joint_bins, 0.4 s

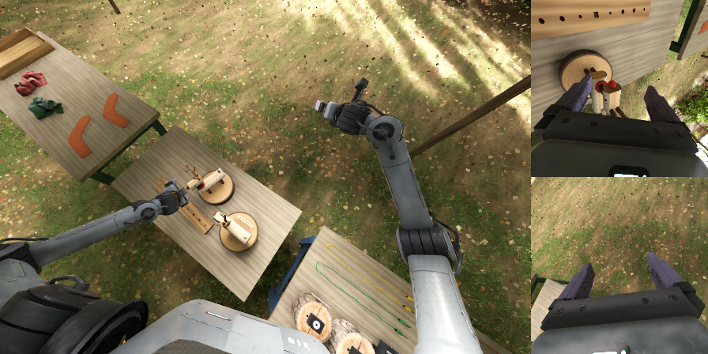R joints 52 20 -42 81 -43 -54 -96, 733 -99 1354, 75 16 -64, 10 -99 -13, 94. L joints -17 65 -32 105 -4 -52 24, 348 479 1042, 42 35 -83, 53 65 54, 94. Torso joints 762. Base. Head 15 69. Camera 214 14 1870, 35 9 -93, 26 -97 0

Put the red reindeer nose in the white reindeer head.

128 128 128 128 128 128 128 255 134 145 102 137 171 137 64 255 128 128 128 128 128 128
